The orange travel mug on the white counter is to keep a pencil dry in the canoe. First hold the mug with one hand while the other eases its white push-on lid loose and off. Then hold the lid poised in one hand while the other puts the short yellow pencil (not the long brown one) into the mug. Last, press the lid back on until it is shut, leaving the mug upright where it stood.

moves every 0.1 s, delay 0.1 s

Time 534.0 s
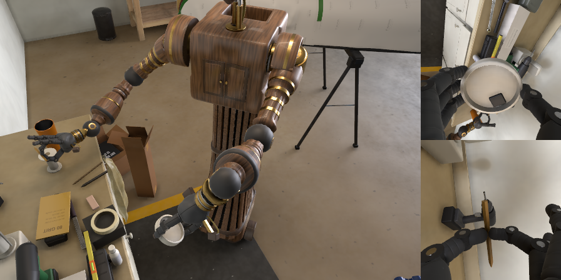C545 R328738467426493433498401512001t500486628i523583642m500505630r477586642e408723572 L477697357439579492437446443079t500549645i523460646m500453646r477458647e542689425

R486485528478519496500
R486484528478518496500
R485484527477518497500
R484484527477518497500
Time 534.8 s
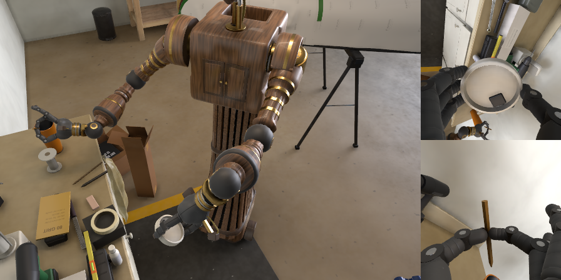C545 R319722492403476490509431572001t500486628i523583642m500505630r477586642e409725567 L477697357439579492437446443079t500549645i523460646m500453646r477458647e542689425

R482490526477517497500
R482493526476517497500
R482495526476518498500
R483497526477518498500
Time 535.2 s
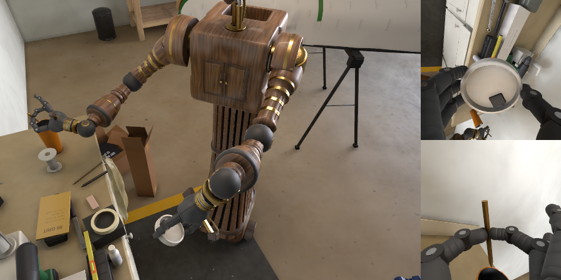C545 R313718504404483520526459588001t500486628i523583642m500505630r477586642e405723560 L477697357439579492437446443079t500549645i523460646m500453646r477458647e542689425

R485499525477518498500
R486501524477518497500
R488505522479517498500
R490509518482515499500
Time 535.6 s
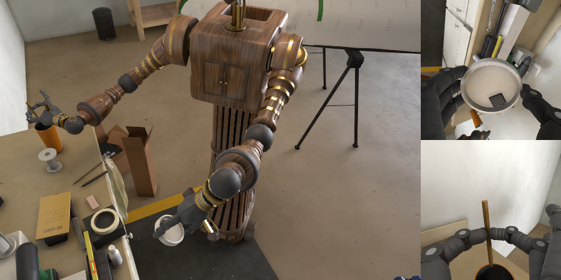C545 R309717514411496544544484588001t500486628i523583642m500505630r477586642e402721555 L477697357439579492437447443079t500549645i523460646m500453646r477458647e542689425

R492517513487511499500
R493524509492508499500
R494529505495505500500
R494532503
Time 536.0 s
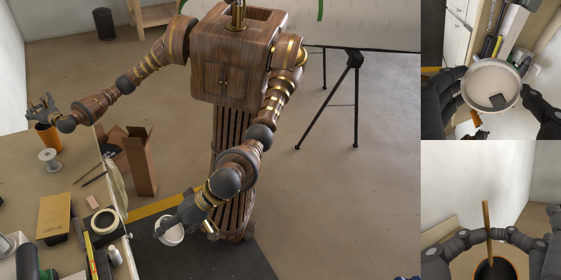C545 R308724520419509558559500581001t500486628i523583642m500505630r477586642e402721549 L477697357439579492437447443079t500549645i523460646m500453646r477458647e542689425

R495534502
R495534502
R495532502500501500500
R495528502
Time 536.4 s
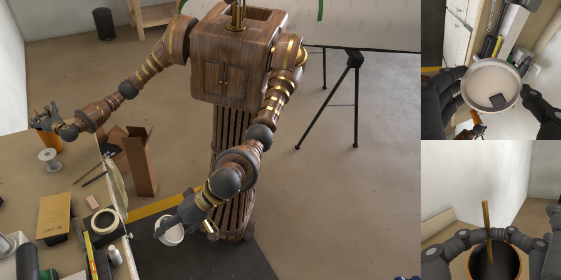C545 R308737520419509559559500581001t500486628i523583642m500505630r477586642e406725545 L477697357439579492437447443079t500549645i523460646m500453646r477458647e542689425

R495521502
R495516502
R495509501
hold
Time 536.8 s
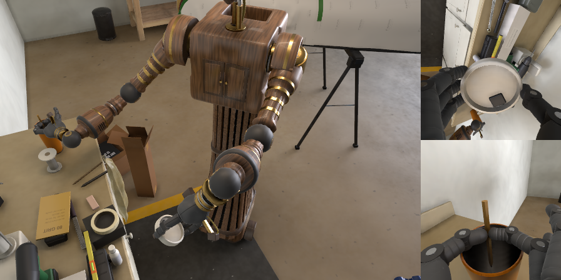C545 R308744520419509559559500581001t500486628i523583642m500505630r477586642e407727543 L477697357439579492437447443079t500549645i523460646m500453646r477458647e542689425

hold
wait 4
R496503502
hold
hold
